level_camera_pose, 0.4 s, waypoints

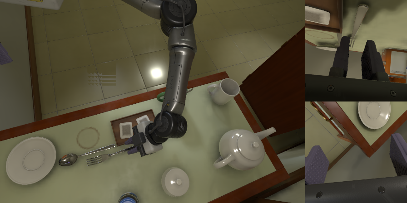R -380 390 254, 35 81 -47, -17 -44 -88, 94. L -9 584 99, -61 76 -22, 34 0 -94, 22. Base. Camera 635, 9 90 42, 99 -10 0
R405597314535581453483456412094 L498646275439576478534500406022 B500500500

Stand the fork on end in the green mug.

R405597313 L491654272
